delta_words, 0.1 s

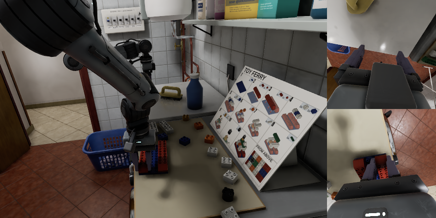R -97 437 544, 0 100 1, -100 0 -1, 30. L -110 337 1135, 0 100 0, 17 0 -98, 94. Base. Camera 474, -3 40 91, 100 7 0

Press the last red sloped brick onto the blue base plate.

R down 11 tipaway 0 close 30 L right 0 B500500500
